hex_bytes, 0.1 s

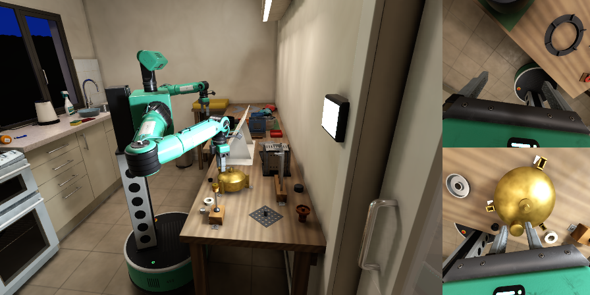R -24 462 948, 0 100 0, 39 0 -92, 36. L -148 388 1795, 0 100 0, 40 0 -92, 110. Base. Camera 566, -2 36 93, 100 5 0

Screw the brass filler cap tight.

7FD808803801806579ACC800800800800800800000800800800
